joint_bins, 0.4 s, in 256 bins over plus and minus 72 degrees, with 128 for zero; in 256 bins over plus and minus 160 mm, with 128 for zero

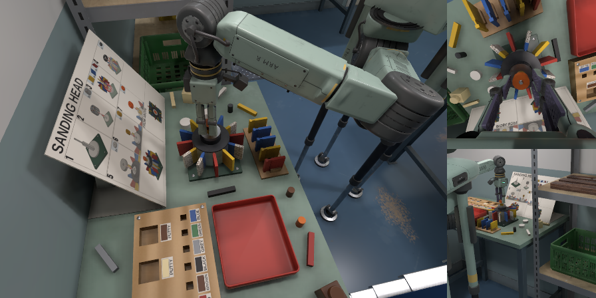R joints -39 104 75 93 75 104 164, 731 -87 949, 0 0 -100, 66 75 0, 40. Torso joints 586. Base. Camera 939 286 1392, -34 -51 -79, -83 56 0

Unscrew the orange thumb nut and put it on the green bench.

128 129 129 128 127 127 119 44 128 128 128 128
